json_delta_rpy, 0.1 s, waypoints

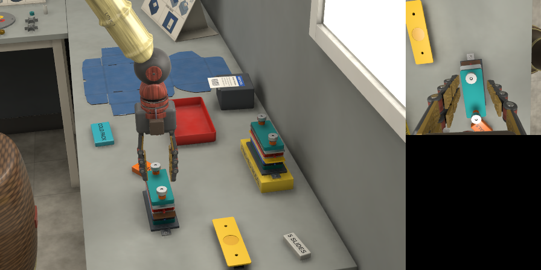R 506 -26 157, 0 0 -100, -100 6 0, 53. Base. Camera 361 -1373 1059, 16 84 -51, 98 -19 -1

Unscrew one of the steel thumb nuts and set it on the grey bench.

{"arm": {"position": {"x": 3.6, "y": -1.8, "z": -34.2}, "rotation": {"roll": 0.1, "pitch": 0.0, "yaw": -39.0}, "grip": 0.33}, "base": {"forward": 0.4, "left": -0.3, "turn_left": 0.0}}
